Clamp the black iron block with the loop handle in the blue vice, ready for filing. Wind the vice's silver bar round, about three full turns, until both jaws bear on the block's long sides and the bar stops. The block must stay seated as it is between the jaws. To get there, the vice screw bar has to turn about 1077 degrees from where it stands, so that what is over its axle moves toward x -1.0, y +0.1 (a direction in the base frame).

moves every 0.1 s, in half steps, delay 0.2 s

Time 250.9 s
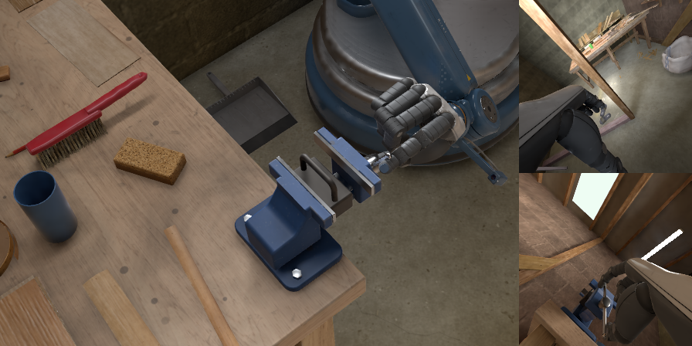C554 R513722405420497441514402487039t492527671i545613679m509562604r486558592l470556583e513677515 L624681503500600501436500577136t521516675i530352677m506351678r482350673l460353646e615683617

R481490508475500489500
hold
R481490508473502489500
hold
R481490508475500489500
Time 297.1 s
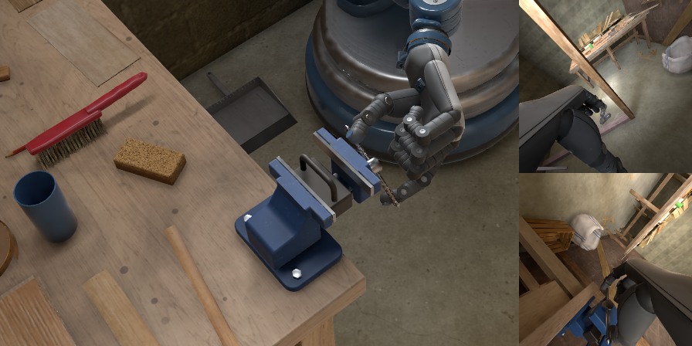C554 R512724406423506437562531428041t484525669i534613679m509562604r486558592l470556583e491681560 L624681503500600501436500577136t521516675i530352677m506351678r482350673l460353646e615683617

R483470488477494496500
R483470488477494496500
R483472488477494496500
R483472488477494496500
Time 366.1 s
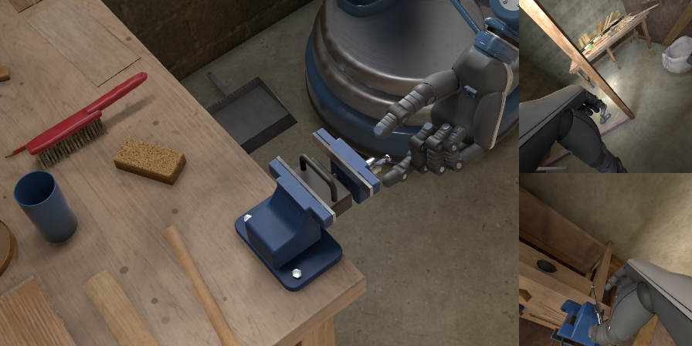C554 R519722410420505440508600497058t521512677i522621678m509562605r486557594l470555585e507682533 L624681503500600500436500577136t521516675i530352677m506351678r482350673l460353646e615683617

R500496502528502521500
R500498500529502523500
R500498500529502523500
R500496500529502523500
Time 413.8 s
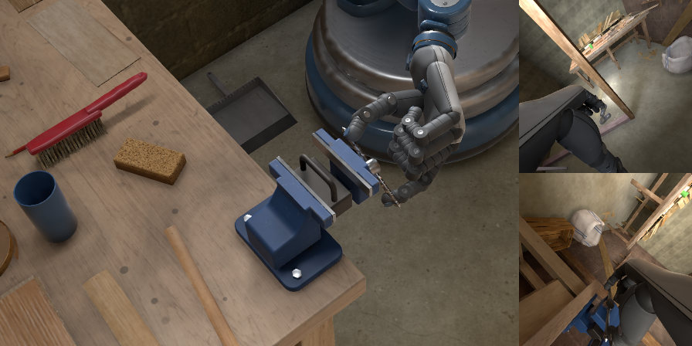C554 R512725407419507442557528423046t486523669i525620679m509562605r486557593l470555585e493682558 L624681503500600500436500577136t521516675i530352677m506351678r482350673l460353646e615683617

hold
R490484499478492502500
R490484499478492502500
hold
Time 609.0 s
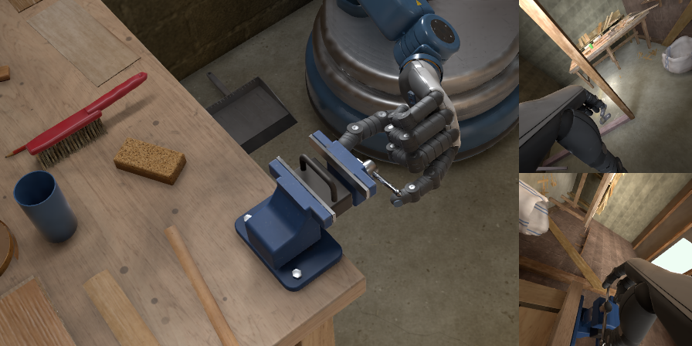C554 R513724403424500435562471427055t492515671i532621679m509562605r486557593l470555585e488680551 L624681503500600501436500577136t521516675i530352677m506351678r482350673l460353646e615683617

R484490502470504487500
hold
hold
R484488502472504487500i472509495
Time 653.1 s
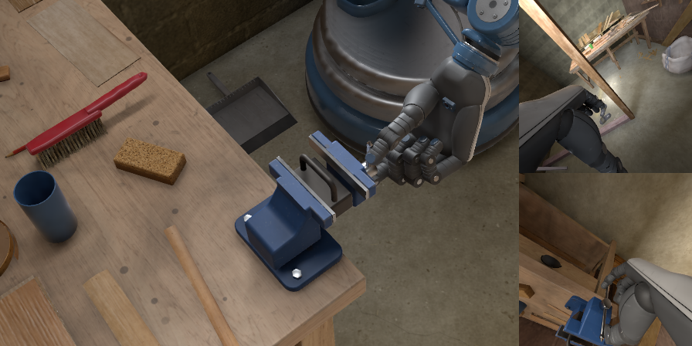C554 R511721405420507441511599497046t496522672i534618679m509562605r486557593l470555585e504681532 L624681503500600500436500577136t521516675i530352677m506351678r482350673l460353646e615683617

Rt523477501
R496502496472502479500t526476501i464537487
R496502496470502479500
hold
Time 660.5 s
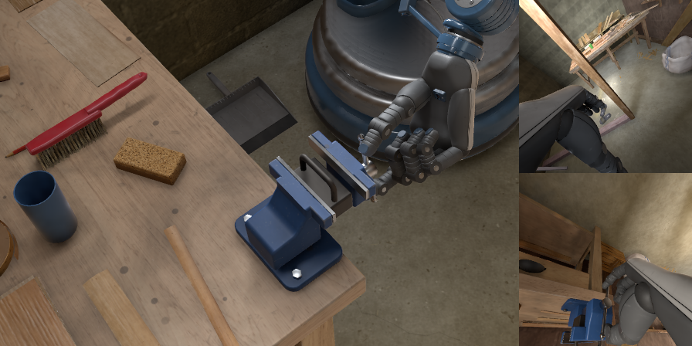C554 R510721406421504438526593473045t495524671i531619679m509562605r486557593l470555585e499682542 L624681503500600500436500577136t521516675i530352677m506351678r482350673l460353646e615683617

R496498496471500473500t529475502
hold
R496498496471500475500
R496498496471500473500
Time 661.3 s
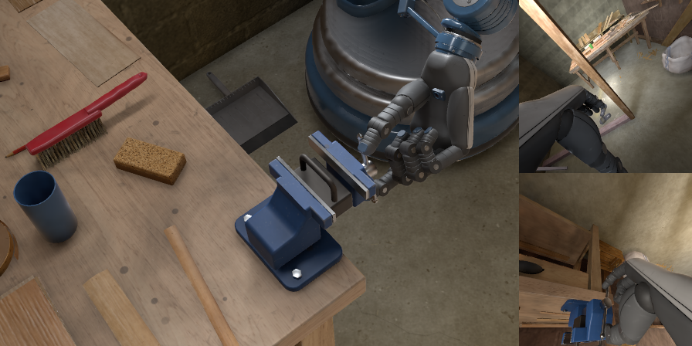C554 R510721406421504438528591471045t494524671i531619679m509562605r486557593l470555585e499682543 L624681503500600500436500577136t521516675i530352677m506351678r482350673l460353646e615683617

R496498496471500473500
hold
hold
R496498496471500475500
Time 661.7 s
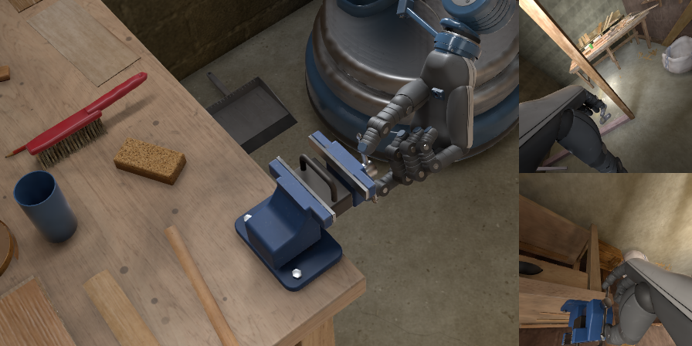C554 R510722406421504438529591469045t494524671i531619679m509562605r486557593l470555585e499682544 L624681503500600500436500577136t521516675i530352677m506351678r482350673l460353646e615683617

R496498496471500473500
hold
Rt530474502
hold
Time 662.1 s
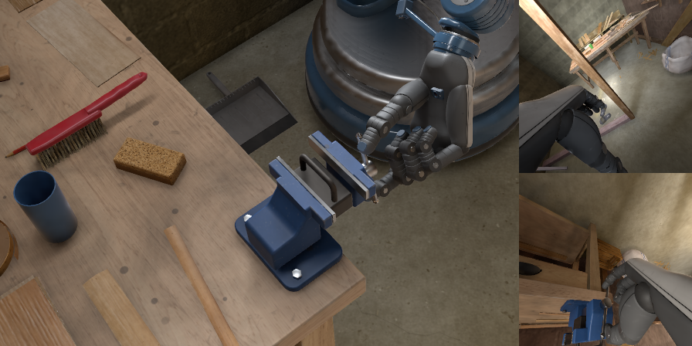C554 R510722406421504438529590468045t494524671i531620679m509562605r486557593l470555585e498682544 L624681503500600500436500577136t521516675i530352677m506351678r482350673l460353646e615683617

hold
R496498496473500473500i467535488
hold
R496498496473500473500
R496498496471500473500
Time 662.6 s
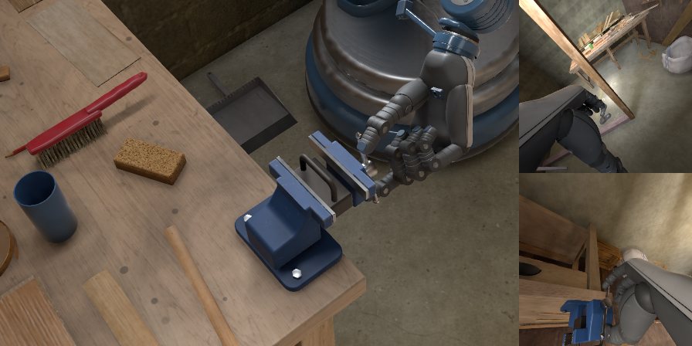C554 R510722406421504438530589467045t494524671i531620679m509562605r486557593l470555585e498682545 L624681503500600500436500577136t521516675i530352677m506351678r482350673l460353646e615683617

hold
R494498497471500473500i467534487
hold
R496498496471500473500
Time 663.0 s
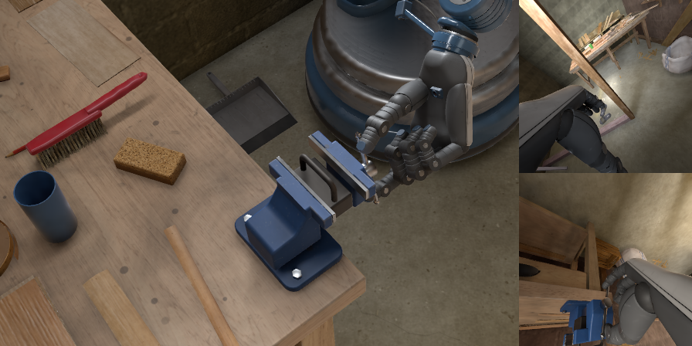C554 R510722406421504438531589466045t494524671i531620679m509562605r486557593l470555585e498682545 L624681503500600500436500577136t521516675i530352677m506351678r482350673l460353646e615683617

Rt529474502
R496498496471500473500e478498524
R496498496471500473500
R494498497471500473500t525475501
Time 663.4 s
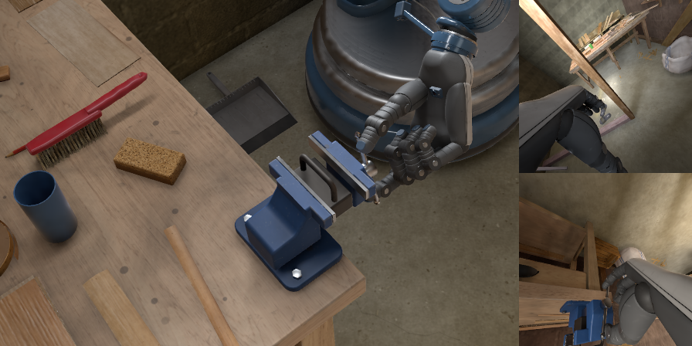C554 R510722406422504438532588465045t494524671i531620679m509562605r486557593l470555585e498682546 L624681503500600500436500577136t521516675i530352677m506351678r482350673l460353646e615683617

R494498497471500473500t527474502
R494498497471500473500t529474502
R494498497471500473500t524475502i468534488
R494498497471502473500t526475502
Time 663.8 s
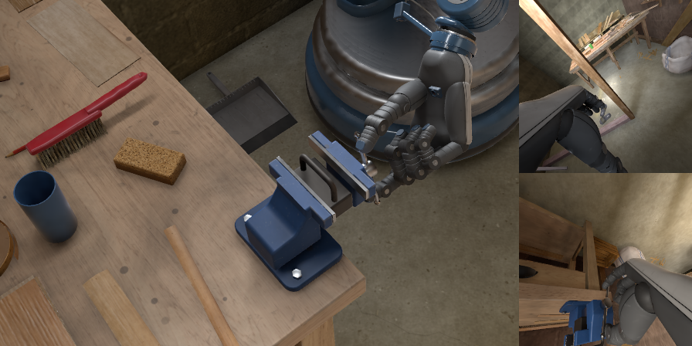C554 R510722406422504438533587464045t494524671i531620679m509562605r486557593l470555585e496682546 L624681503500600500436500577136t521516675i530352677m506351678r482350673l460353646e615683617

R494498497469502471500t530475502
Rt525475502i468534488
Rt531474502
R494498497469500473500t526475502
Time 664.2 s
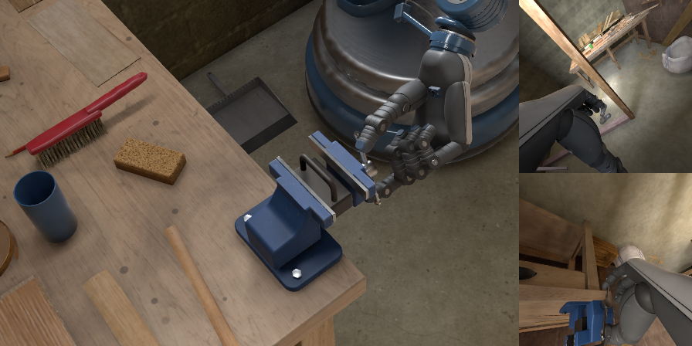C554 R510722406421504438534586462045t493524671i531619679m509562605r486557593l470555585e497682546 L624681503500600500436500577136t521516675i530352677m506351678r482350673l460353646e615683617

Rt531474502e477496529
R494496497471500473500t526475502i468534488e468494522
R494496497471500473500t530475502
Rt526475502
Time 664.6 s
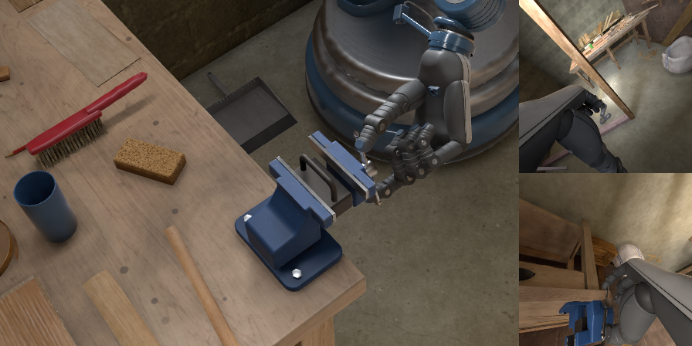C554 R510722406422503438535585461045t493524671i531619679m509562605r486557593l470555585e495682546 L624681503500600500436500577136t521516675i530352677m506351678r482350673l460353646e615683617

R494496497469500473500t531474502i468533488
Rt530474502
R494496497471500473500t524475502
R494496497471500471500t528475502
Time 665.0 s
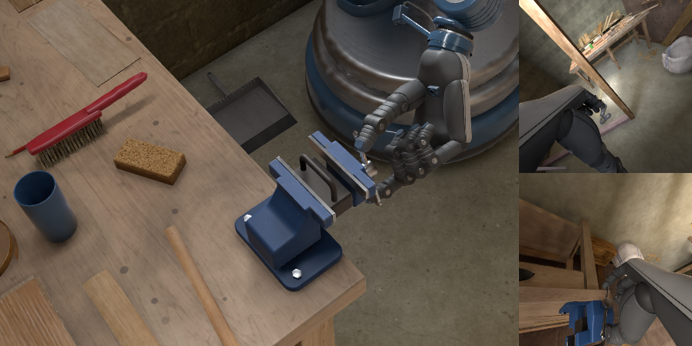C554 R510722406422503438536584460045t493524671i531619679m509562605r486557593l470555585e494681546 L624681503500600500436500577136t521516675i530352677m506351678r482350673l460353646e615683617

Rt525475502
R494496497471500473500t529474502
R494496497471500473500t527475502
R494496497471500473500t530474502
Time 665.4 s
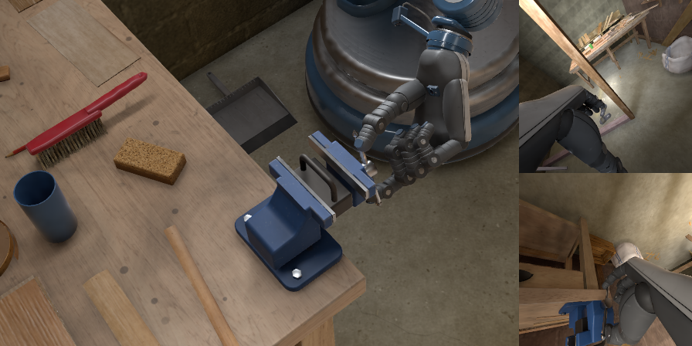C554 R510722406422503438536583459045t493524671i531620679m509562605r486557593l470555585e493681546 L624681503500600501436500577136t521516675i530352677m506351678r482350673l460353646e615683617

R494496497471500473500t526475502
R494496497471500471500t531474502
Rt526475502
R494496497471500473500t529474502
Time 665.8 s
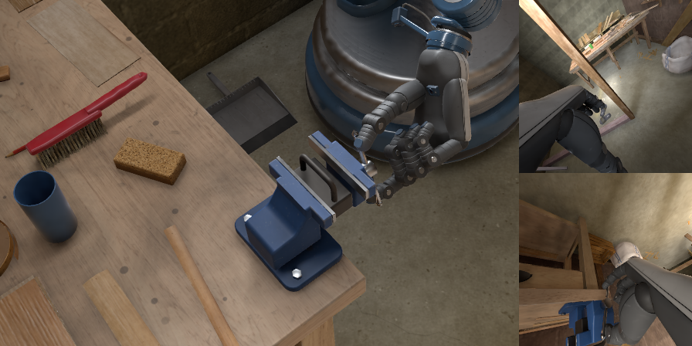C554 R510722406422503438537583458045t493524671i531620679m509562605r486557593l470555585e493681547 L624681503500600500436500577136t521516675i530352677m506351678r482350673l460353646e615683617

Rt525475502
R494496497471500471500t531474502
hold
R494496497471500473500t527474502
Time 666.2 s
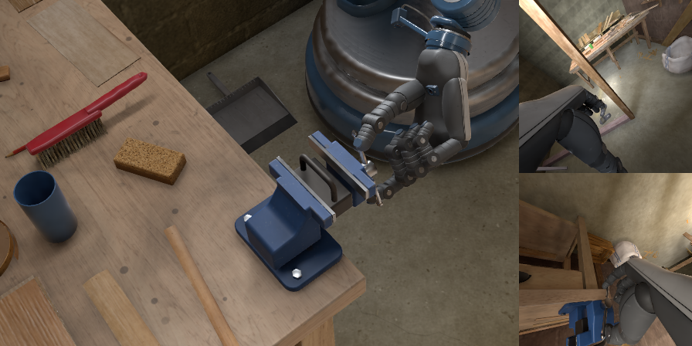C554 R510722406422503438538582457045t493525671i531620679m509562605r486557593l470555585e493681547 L624681503500600500436500577136t521516675i530352677m506351678r482350673l460353646e615683617

Rt530474502
R494496497471500471500t526475501
R494496497471500471500t531474502
Rt526475502
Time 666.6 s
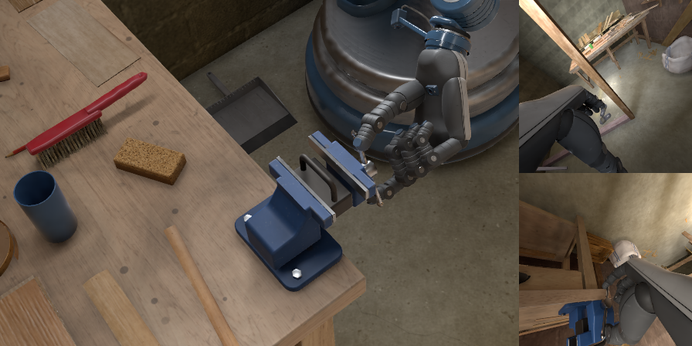C554 R510722406422503438538581456045t493524671i531620679m509562605r486557593l470555585e493681548 L624681503500600500436500577136t521516675i530352677m506351678r482350673l460353646e615683617

R494498497471500473500t529475502
R494496497469500471500t525475502
R494496497t531474502
Rt531474502
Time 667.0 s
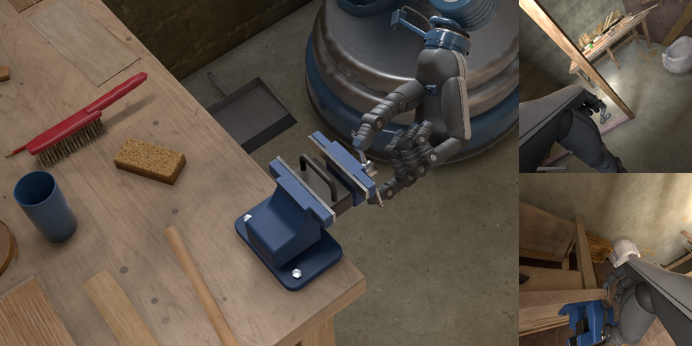C554 R510722406422503438539580455045t493524671i531620679m509562605r486557593l470555585e493681548 L624681503500600500436500577136t521516675i530352677m506351678r482350673l460353646e615683617

R494496497471498473500t529475502
Rt526475502
R494496497471500473500t529475502
R494496497471500471500t525475502
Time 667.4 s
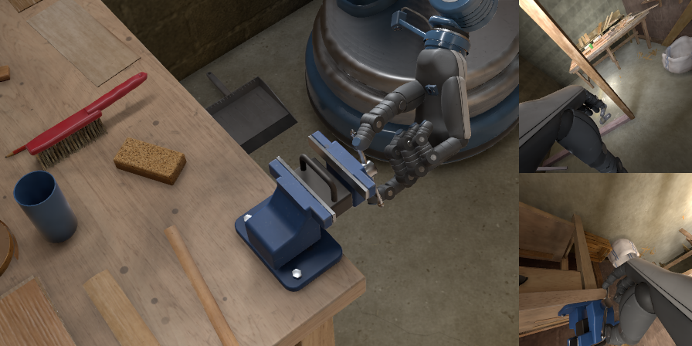C554 R510722406422503438540579453045t493524671i531619679m509562605r486557593l470555585e493681549 L624681503500600501436500577136t521516675i530352677m506351678r482350673l460353646e615683617

Rt531474502
R494496497471498473500
R494496497469498473500t527475502
Rt530474502
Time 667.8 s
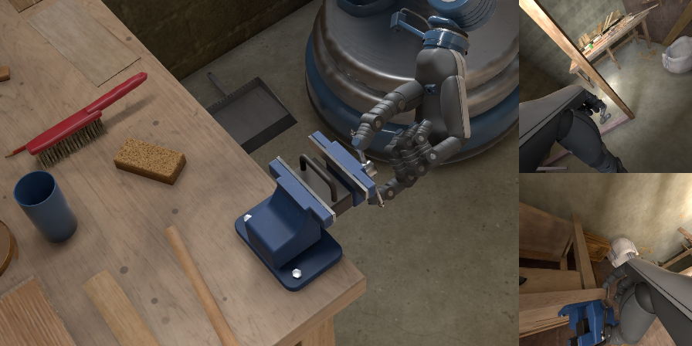C554 R510722406422503438541578452045t493524671i531619679m509562605r486557593l470555585e493681549 L624681503500600501436500577136t521516675i530352677m506351678r482350673l460353646e615683617

R494496497471500473500t526475502
Rt524475502
R494496497471498473500t531474502
Rt526475502
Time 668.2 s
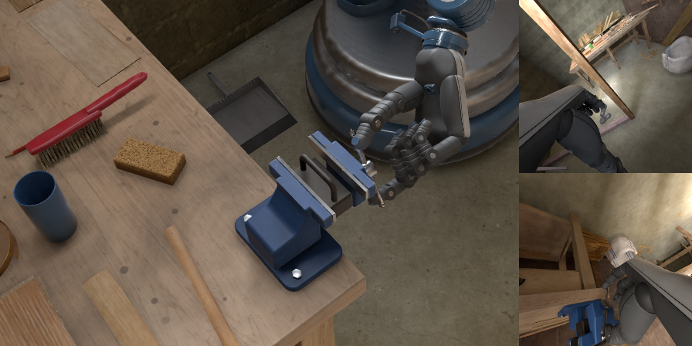C554 R510722406422503438542577451045t493524671i531619679m509562605r486557593l470555585e493681550 L624681503500600500436500577136t521516675i530352677m506351678r482350673l460353646e615683617

R494496497471498473500t525475502i468534488
Rt531474502
R494496497471498473500t526475502
hold
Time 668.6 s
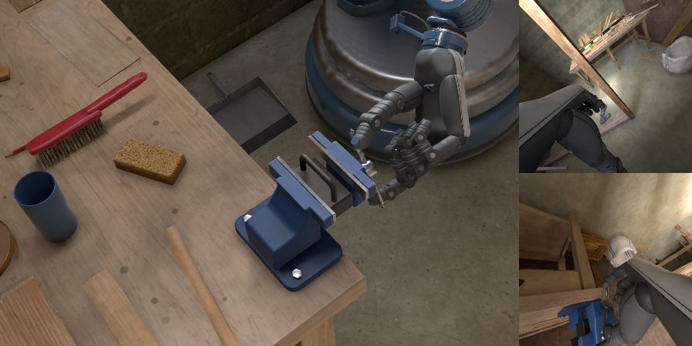C554 R510722406422503438542576450045t493524671i531619679m509562605r486557593l470555585e493681550 L624681503500600500436500577136t521516675i530352677m506351678r482350673l460353646e615683617

R494496497471498473500
Rt525475502
R494496497471498473500t529474502
Rt532474502
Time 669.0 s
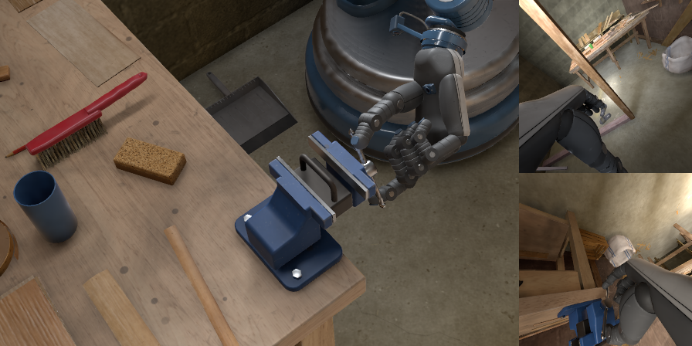C554 R510722406422503438543575449045t492524671i531619679m509562605r486557593l470555585e493681551 L624681503500600500436500577136t521516675i530352677m506351678r482350673l460353646e615683617

Rt530474502
R494496497471498475500t532474502
Rt529474502
R494496497471498475500t532474502i467535488
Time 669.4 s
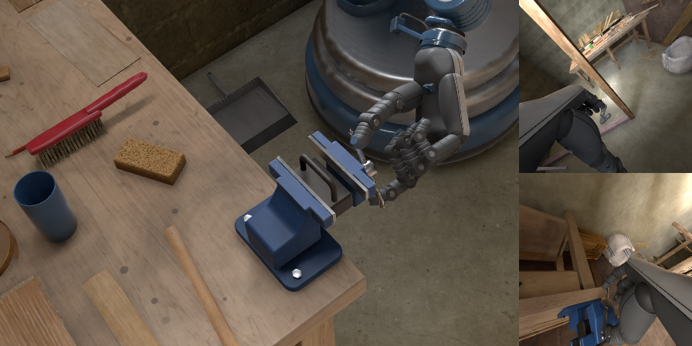C554 R510722406422503438544573448045t492524671i531619679m509562605r486557593l470555585e493681551 L624681503500600500436500577136t521516675i530352677m506351678r482350673l460353646e615683617

Rt529474502
Rt532474502
Rt530474502
Rt532474502
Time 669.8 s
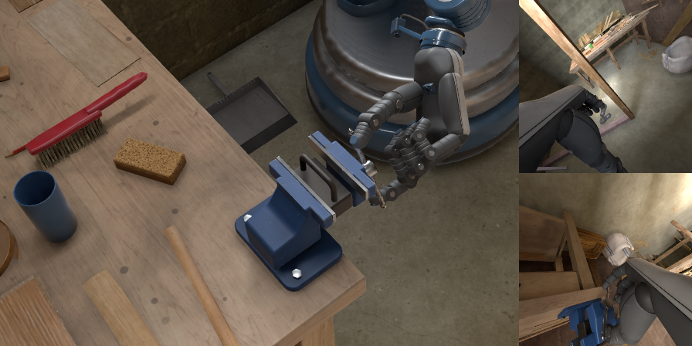C554 R510722406421503438545572447045t492524671i531619679m509562605r486557593l470555585e494682551 L624681503500600500436500577136t521516675i530352677m506351678r482350673l460353646e615683617

Rt530474501i468534487
Rt532474502
R494494497473498475500t526475502
R494494497471498475500t525476502
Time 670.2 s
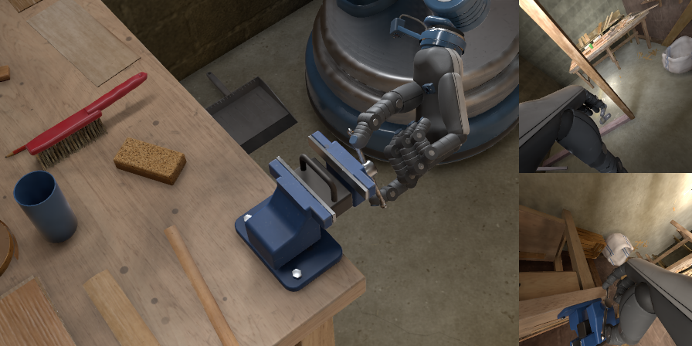C554 R510722406422503438545572447045t493524671i530619679m509562605r486557593l470555585e494682552 L624681503500600500436500577136t521516675i530352677m506351678r482350673l460353646e615683617

Rt532474502
R494494497473498475500t529475502
Rt532475502
R494494497471496475500t529475502i468534488
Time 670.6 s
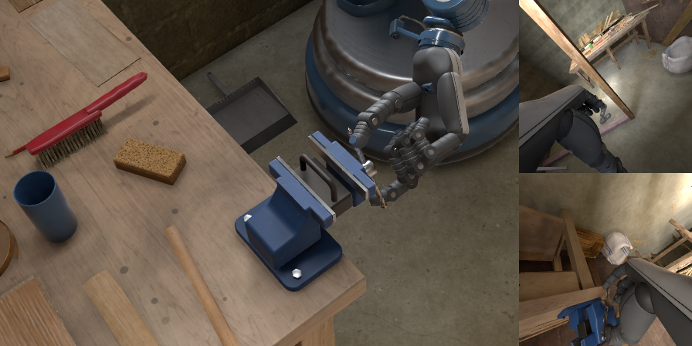C554 R510722406422503438545571446045t492524671i530619679m509562605r486557593l470555585e494682552 L624681503500600500436500577136t521516675i530352677m506351678r482350673l460353646e615683617

Rt527475502i468534488
Rt525475502e484496524
R494494497473496475500t526475502i468535488e476494519
R494494497471496475500t525475502
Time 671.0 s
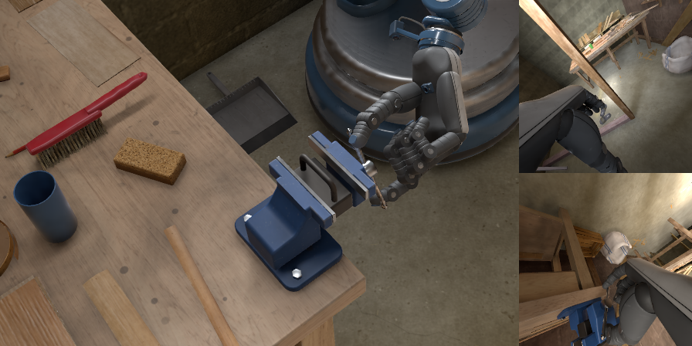C554 R510722406422503438546569445045t492525671i530620679m509562605r486557593l470555585e493682553 L624681503500600500436500577136t521516675i530352677m506351678r482350673l460353646e615683617

Rt529474502
Rt532474502
R494494497471496477500t530474502
Rt532474502i468534487
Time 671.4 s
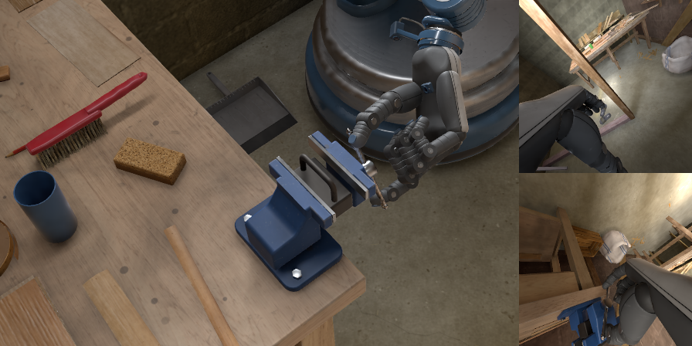C554 R510723406421503438547568444045t492525671i530620679m509562605r486557593l470555585e491681552 L624681503500600501436500577136t521516675i530352677m506351678r482350673l460353646e615683617

R492494497471496477500t529474502
Rt532474502
R492492497472494479500t530474502
R492492497472494479500t532474502e483496526
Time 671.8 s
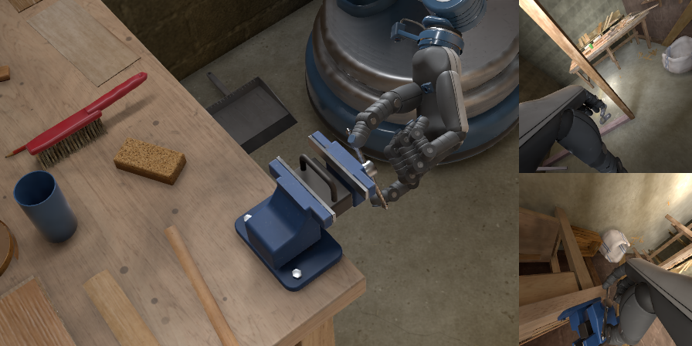C554 R510723406421504439548566442045t492524671i530619679m509562605r486557593l470555585e491681552 L624681503500600500436500577136t521516675i530352677m506351678r482350673l460353646e615683617

Rt529475502e476492521
R492492497472494479500t532474502
R492494497472494479500t529474502
Rt532474502
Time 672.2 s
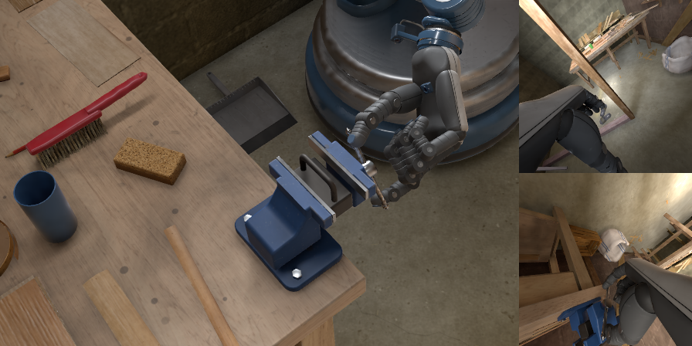C554 R510723406421503439548565442045t492524671i530619679m509562605r486557593l470555585e489680551 L624681503500600500436500577136t521516675i530352677m506351678r482350673l460353646e615683617

R492492497474494479500t530474502
R492492497472494479500t532474502
Rt529474502
R492492497472494479500t532474502
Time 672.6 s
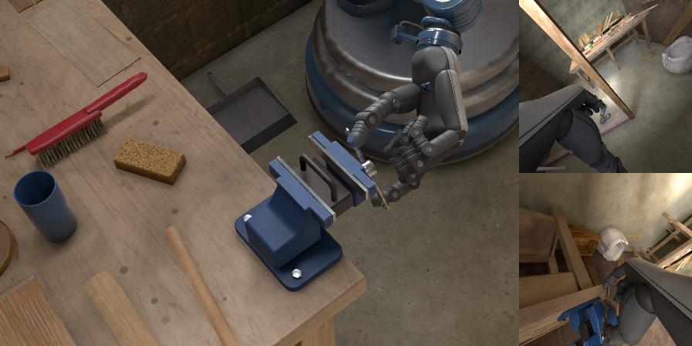C554 R510723406421503439549564441045t492524671i530619679m509562605r486557593l470555585e489680551 L624681503500600500436500577136t521516675i530352677m506351678r482350673l460353646e615683617

Rt530474502
Rt532474502
R492492497474494481500t530474502
R492492497472494481500t532474502
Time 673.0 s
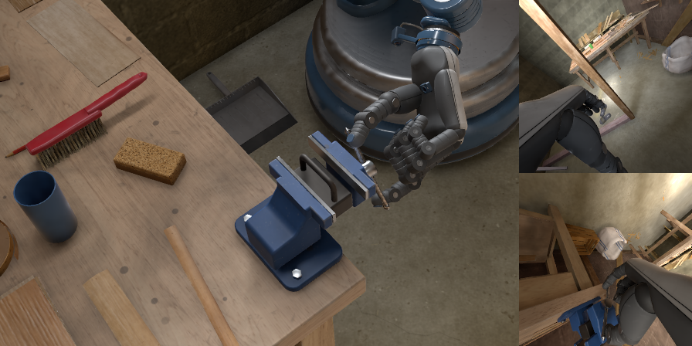C554 R510723406421504439550562439045t492525671i530619679m509562605r486557593l470555585e489680552 L624681503500600500436500577136t521516675i530352677m506351678r482350673l460353646e615683617

Rt530474502
R492492497474492481500t532474502i468535487
R492492497474492481500t530474502
R492492497472494481500t532474502
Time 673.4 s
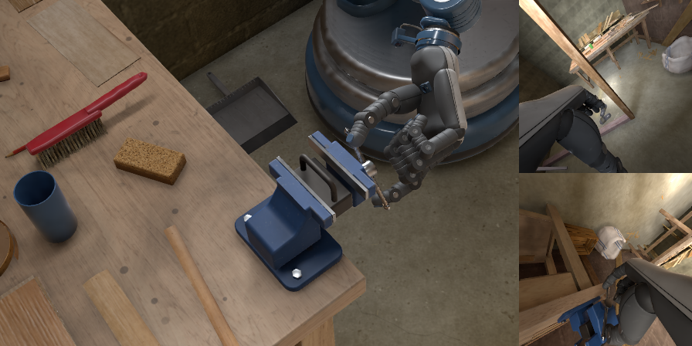C554 R510723406421504439550561438045t492525671i530619679m509562605r486557593l470555585e490680552 L624681503500600500436500577136t521516675i530352677m506351678r482350673l460353646e615683617

Rt530475502
R492492497474492481500t532474502
Rt530475502
R492492497474492481500t532474502
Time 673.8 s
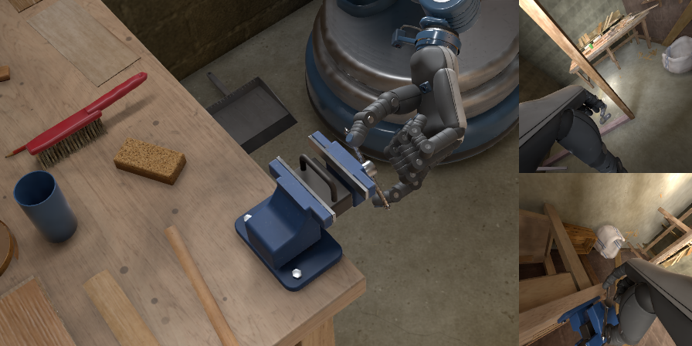C554 R510723406421504439551559437045t492525671i530619679m509562605r486557593l470555585e490680553 L624681503500600500436500577136t521516675i530352677m506351678r482350673l460353646e615683617

Rt530475502
R492492497474492481500t532474502
R492492497472492481500t530475502
Rt532474502
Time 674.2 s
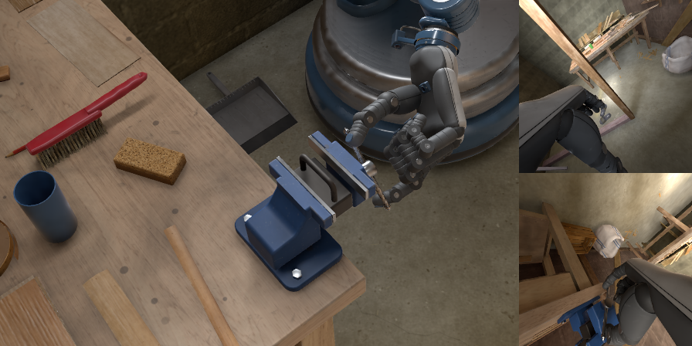C554 R510723406421504439551558437045t492525670i530620679m509562605r486557593l470555585e490680553 L624681503500600500436500577136t521516675i530352677m506351678r482350673l460353646e615683617

Rt530474502
R492492499474492483500t532474503
Rt530475502
R492492499474492483500t532474503
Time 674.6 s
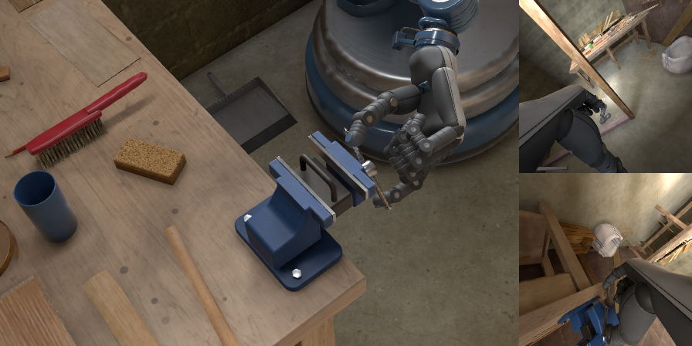C554 R510723406421504439552556436045t492525670i530619679m509562605r486557593l470555585e490680553 L624681503500600500436500577136t521516675i530352677m506351678r482350673l460353646e615683617

Rt530474502
R492492497474492485500t532474503
Rt530474503
R492492499474492485500t532474503
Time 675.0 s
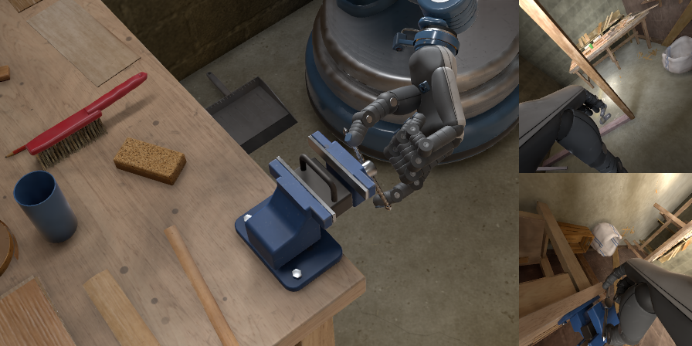C554 R510723406420504440552555435044t491525670i530619679m509562605r486557593l470555585e490681554 L624681503500600500436500577136t521516675i530352677m506351678r482350673l460353646e615683617

R492492499474492485500t530475502
R492492499474492485500t532474502
R492492499474492485500t530475502
Rt532475503
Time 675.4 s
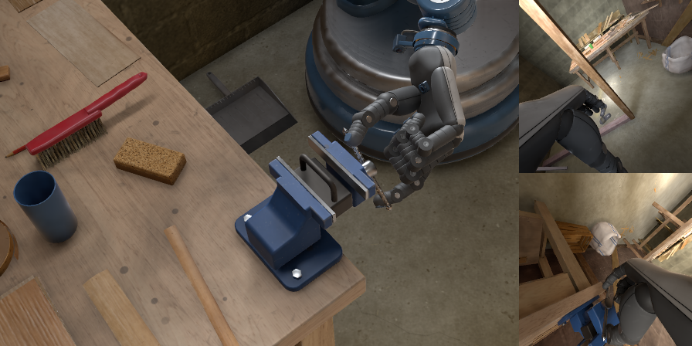C554 R510723406420504440553553434045t491525671i530619679m509562605r486557593l470555585e491681554 L624681503500600500436500577136t521516675i530352677m506351678r482350673l460353646e615683617

R490492499474490487500t531475503
R490492499474490487500t532474503
R492492499474490487500t531474502
R492492499474490487500t532474503
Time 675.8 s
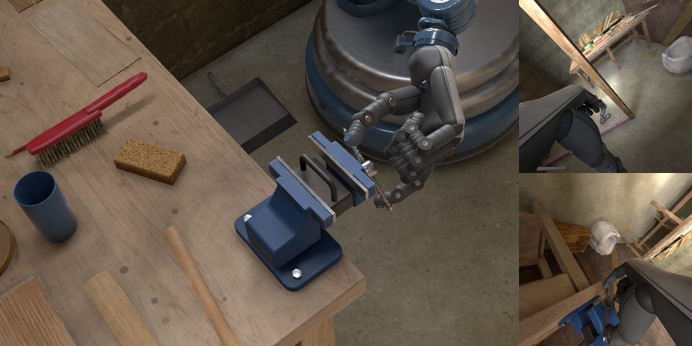C554 R510723406420505440554551433044t491525670i530619679m509562605r486557593l470555585e491681555 L624681503500600500436500577136t521516675i530352677m506351678r482350673l460353646e615683617

Rt531474502
R490490499475490489500t532474503
R490490499475490489500t531474502
R490490499475490489500t533474503
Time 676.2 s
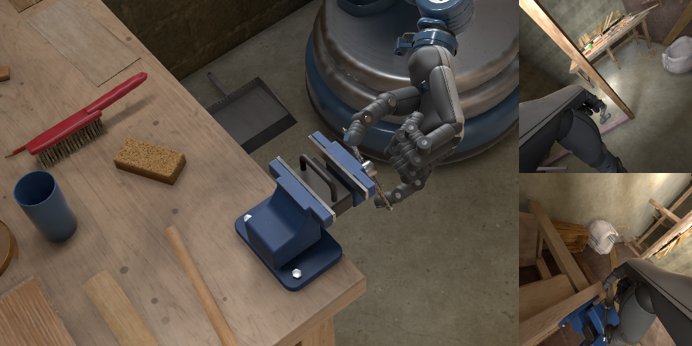C554 R510723406420505440554550432044t490524670i530619679m509562605r486557593l470555585e491681555 L624681503500600500436500577136t521516675i530352677m506351678r482350673l460353646e615683617

Ri468536488
R490490499475490489500t531475503
Rt533474503
R490490499t533474502
